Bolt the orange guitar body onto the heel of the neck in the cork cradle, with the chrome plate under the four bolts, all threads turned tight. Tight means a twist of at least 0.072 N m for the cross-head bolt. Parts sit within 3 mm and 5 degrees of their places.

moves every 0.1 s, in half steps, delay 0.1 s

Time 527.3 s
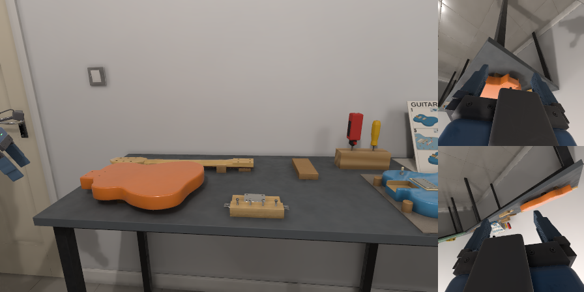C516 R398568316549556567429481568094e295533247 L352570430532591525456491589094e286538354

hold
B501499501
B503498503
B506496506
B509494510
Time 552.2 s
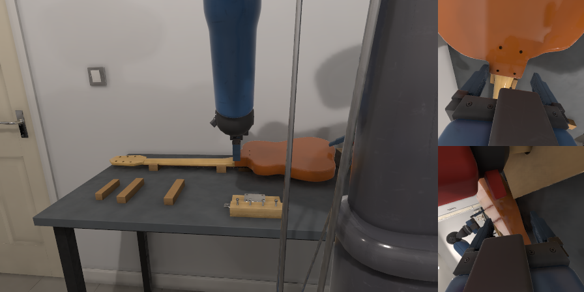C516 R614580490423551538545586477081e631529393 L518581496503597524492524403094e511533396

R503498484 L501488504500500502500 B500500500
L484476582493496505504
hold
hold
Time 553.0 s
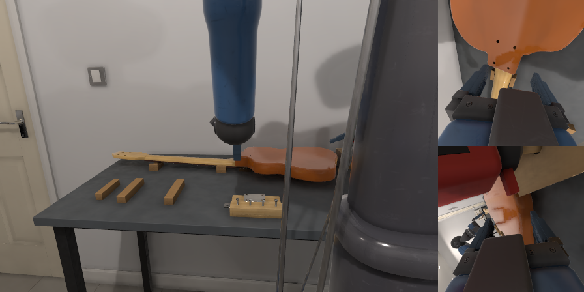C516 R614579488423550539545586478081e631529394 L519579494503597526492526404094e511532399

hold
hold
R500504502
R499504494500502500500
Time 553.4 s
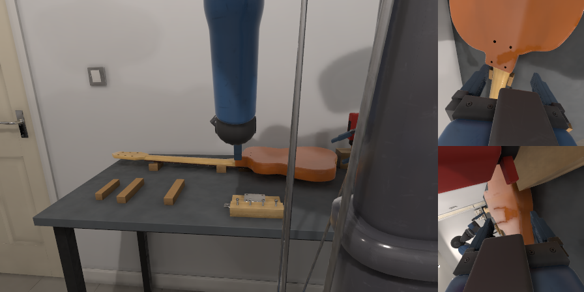C516 R615579488423550539545586478081e631529393 L519579493503597525492526404094e511532399

R502508484500504500500
R505512479500504500497
R507514479500506500500
R506514483500506500500
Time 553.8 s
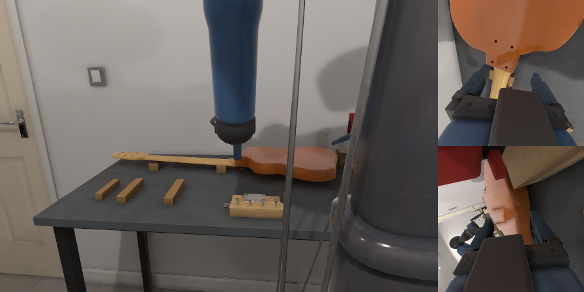C516 R615581485424550541545586477081e630531389 L519579493503597526492526404094e511532399

R503514486
R502508492500502500500 L500500502
hold
R500500498
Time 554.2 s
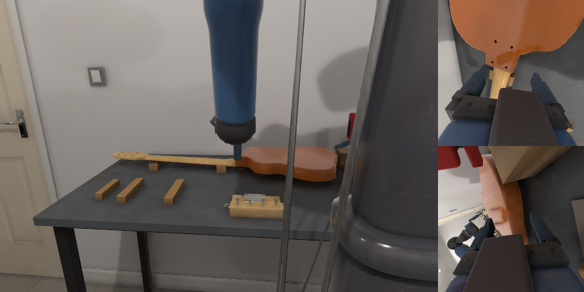C516 R616584482425550543544586475078e629532387 L519579494503597525492526404094e511532399

hold
hold
hold
R496502501
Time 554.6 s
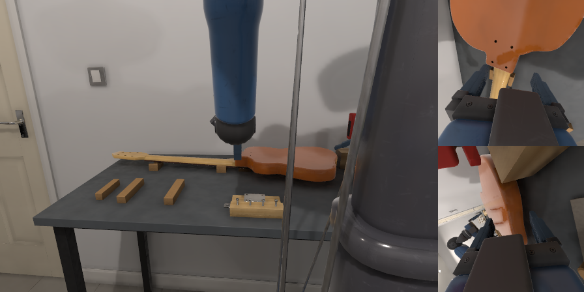C516 R616584482425550543544586475078e629532387 L519579493503597525492526404094e511532399

R491506502
R487510503500500502500
R482514506500502502500
R480516508
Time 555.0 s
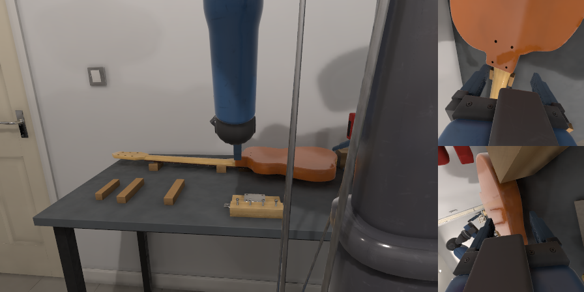C516 R613586483425550543543587475078e628532388 L519579493503597525492526404094e511532399

R480514508
R482512508
R482512508
R484510509
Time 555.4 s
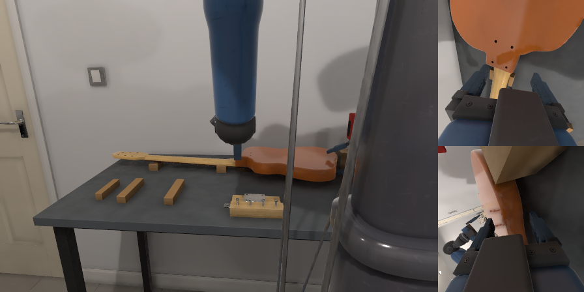C516 R609589485425550543543587475078e628531389 L519579493503597525492526404094e511532399

R486508509500500500497
R490506508
R493504503
R494504501
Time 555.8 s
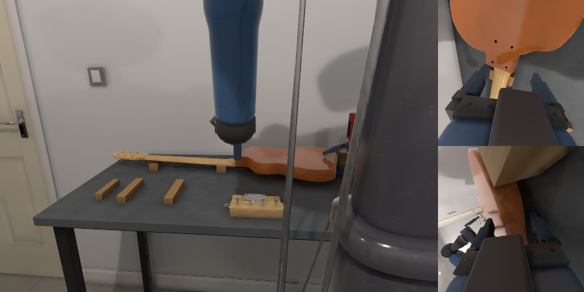C516 R607590486425550543543587475078e627530391 L519579493503597526492526404094e511532399

hold
R498502502500500500497
hold
R500498500500500500497
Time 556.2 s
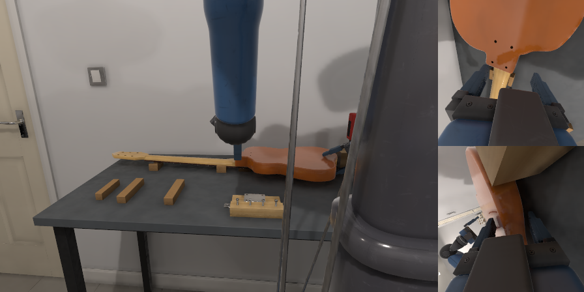C516 R607591487425550543543586475071e627531391 L519579493503597525492526404094e511532399

hold
R500500500500500500497
R500500500
R500500500500500500497
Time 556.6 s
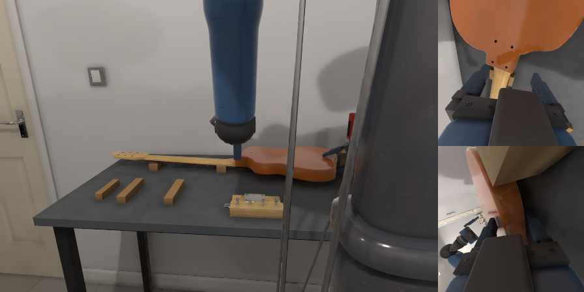C516 R607591487425550543543586475065e627530391 L519579493503597526492526404094e511532399

hold
R500502498500500500497
hold
R500504498500500500497
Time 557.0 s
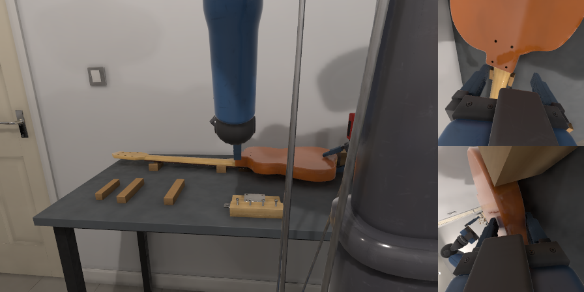C516 R606590487425549543543587475061e627530391 L519579493503597526492526404094e511532399

R500502500
R502502502498498498500
R501502506
R502500511498498498500
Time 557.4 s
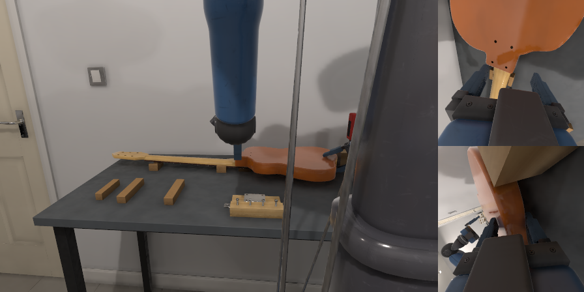C516 R607590487424549543542587475061e628530392 L519579493503597526492526404094e511532399

R501500515500496498500
R502500519
R500500516498498498500
R499500514498498498500
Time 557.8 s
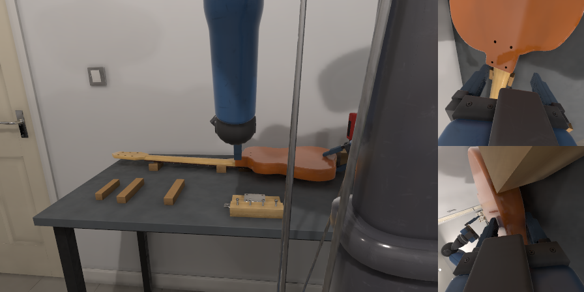C516 R607590489423549541543587476061e629528396 L519579493503597526492526404094e511532399

R497500514
R499500514500498498500
R498500516
R497500516498498498500
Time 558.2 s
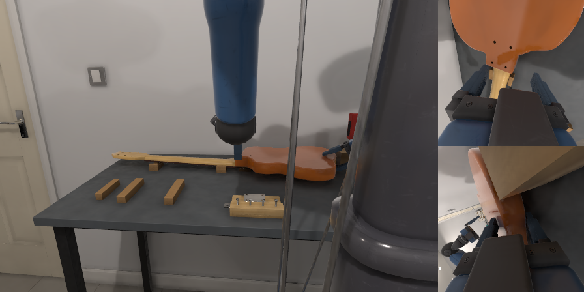C516 R607590490422549540543587477061e630526399 L519579493503597526492526404094e511532399

R497500514
hold
hold
hold
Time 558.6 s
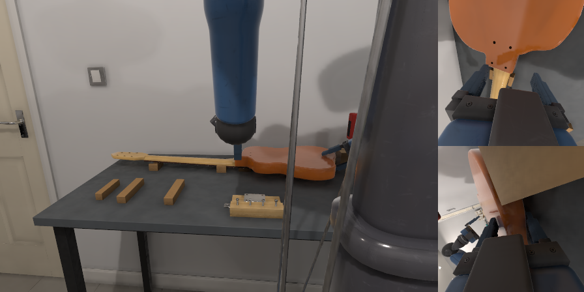C516 R607590491422549539543587477061e630525401 L519579493503597526492526404094e511532399

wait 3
R496498507
hold
R496494507
hold
R496492509500498498500
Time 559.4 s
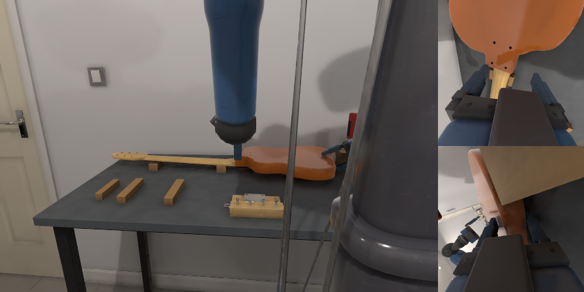C516 R607590491422549539544587477062e630526400 L519579493502597525492526404094e511532399

R498492510
hold
hold
hold
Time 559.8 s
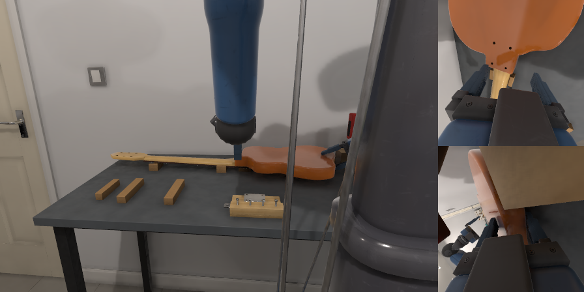C516 R607590492422549538544587477062e630525402 L519579494502597525492526404094e511532399

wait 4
R499492506500498498500
R498492508
R498490510500498498500
R498490510
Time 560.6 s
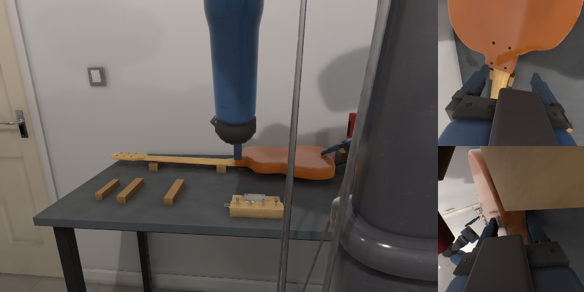C516 R607590493422550538544587477062e631524403 L519579493502597525492526404094e511532399

R498492510502496498500
R500492510
R500490508500498498500
R499490506
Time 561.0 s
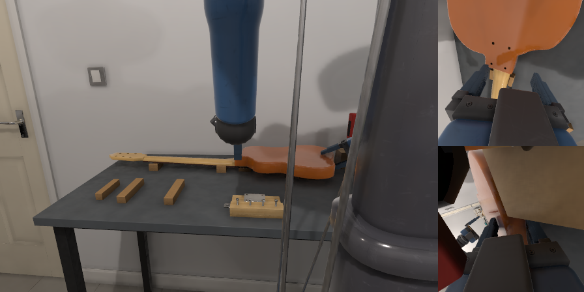C516 R607590494421550536544587478061e631522406 L519579494502597525492526404094e511532399

hold
hold
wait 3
R499492506
hold
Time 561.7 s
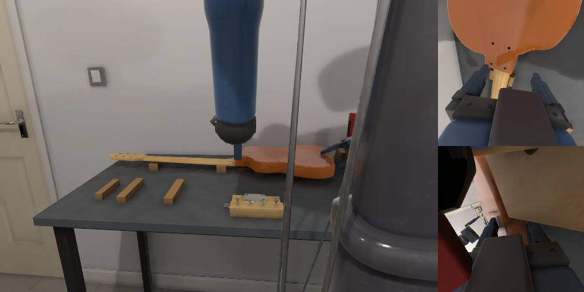C516 R607590494421550536545587478061e632522406 L519579493502597525492526404094e511532399

hold
R499492506500498500500
hold
hold
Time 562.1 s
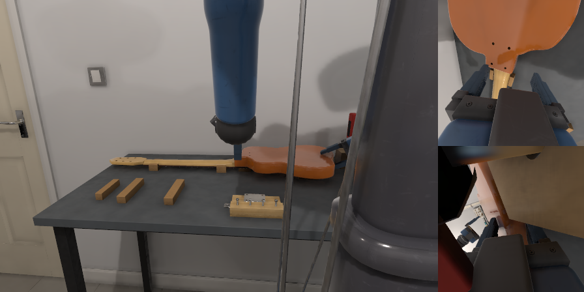C516 R607590494421549535544587478061e632520408 L519579493502597525492526404094e511532399

R501492506
hold
R501492506502500498500
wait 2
R499494504
hold
R498498500502502498500
R497500495
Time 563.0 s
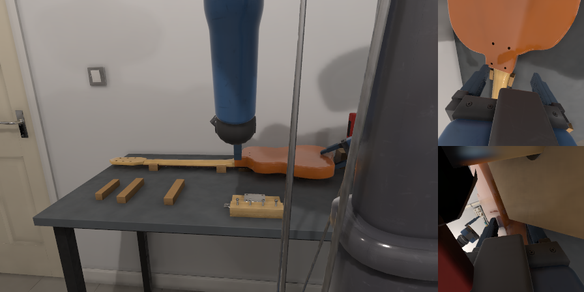C516 R607590494421550536545587478061e632521407 L519579493503597525492526404094e511532399

R497500493500502498500
R495502493498502500520
hold
hold
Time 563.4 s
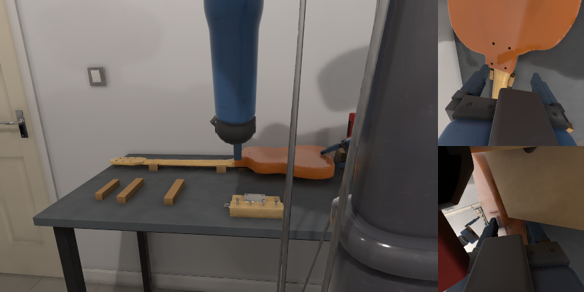C516 R607590494422549538544587478061e631523405 L519579494503597525492526404094e511532399

hold
hold
hold
hold
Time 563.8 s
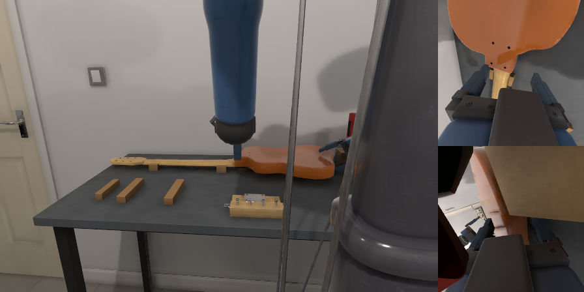C516 R606590494422549538545587478080e631523405 L519579493503597526492526404094e511532399

hold
hold
hold
R503502497 L502498492
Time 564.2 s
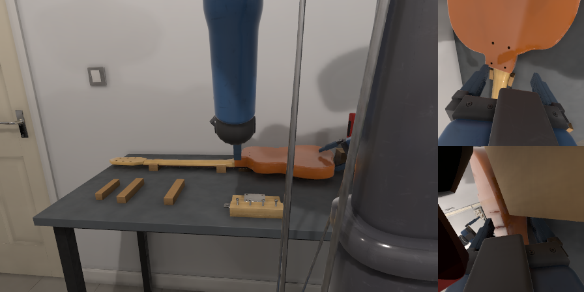C516 R606590494422549538544587478080e631523405 L519579493503597526492526404094e511532399

R505500495 L504498480502500500500
R512494492 L509496461504502499500
R519488490 L513492443507502497497
R523482489 L517490424509502498500
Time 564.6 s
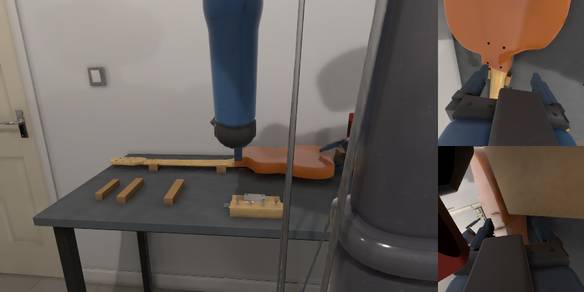C516 R608589493422550537544587478081e631524402 L520578487503596528492528404094e510535390

R526478485 L518490410511504498500
R526472485 L520494402
R524468485 L521500398500502498480
R517460487 L519508396494502499500
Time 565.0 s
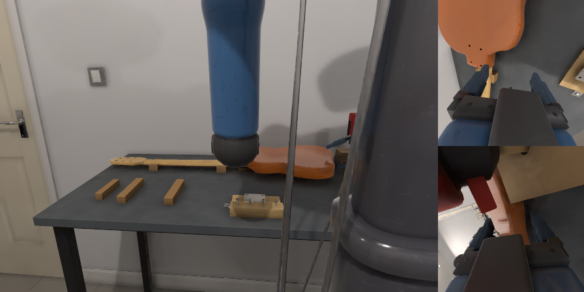C516 R613584490422550537545587478081e632527398 L524576467505594533490534406084e508538368

R508452492 L519514396488502499489
R502446492 L519518398484502500500
R499444494 L518520401479502502500
R499446494 L515518413479500502500
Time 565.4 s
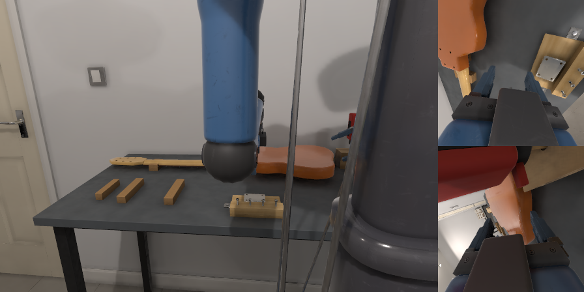C516 R615573488422550537545587478081e631529393 L528580445505597524489525404066e504537353

R499454494 L511516431484500500500
R499468496 L508512455490500500500
R500480498 L506506475494500501500
R500492500 L503502488
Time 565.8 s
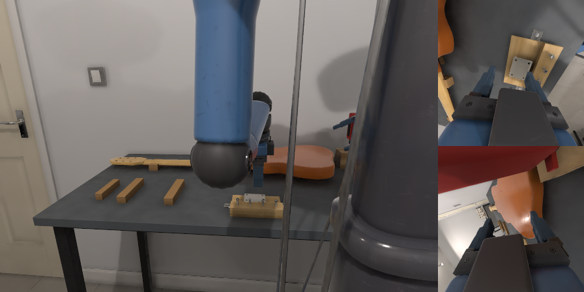C516 R615564487422550537545587478081e630530391 L530582431504599515489515402066e501536348

L501500496498500500500
hold
hold
R500498500 L500500500
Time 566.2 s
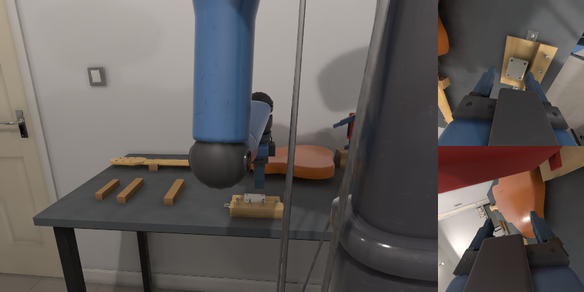C516 R615564487422550537545587478081e630530391 L530583430504599513489514402066e501536348

hold
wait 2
L499508506496502501500
L497518514493502503500
L497530522489502504500
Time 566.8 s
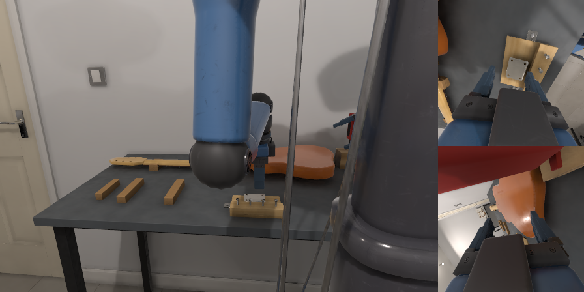C516 R615564487422550537545587478081e630530391 L530584431504599511488512401066e503537351

L496536528487504503500
L496538528487504503500
L495534521489502504500
L497528512
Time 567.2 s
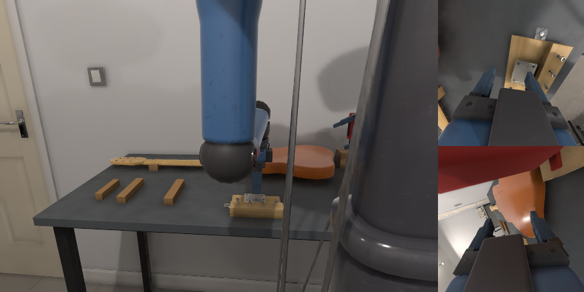C516 R615564487422550537545587478081e630530391 L530592437501600502485502401066e506538360

L499520504498500502500
L500514500
L500510500
L500510502
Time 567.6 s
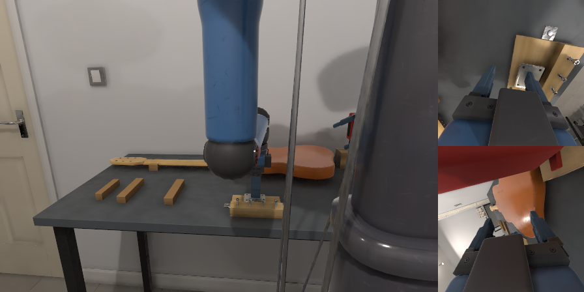C516 R615564486422550537545587478081e630530391 L529595438500600499485499401066e507538362

L501510506
L502510511
L501510515
L501510513
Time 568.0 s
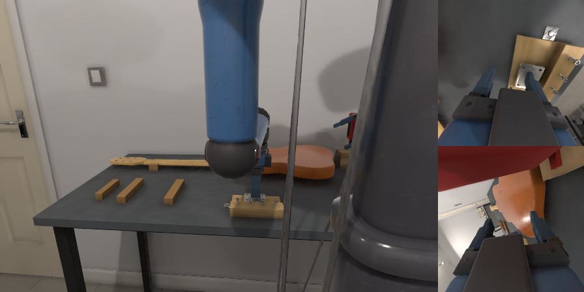C516 R615564486422550537545587478081e630530391 L530595439500600498485498401066e507538364

L502508511
L500504508
L499498504
L500488500506500499500
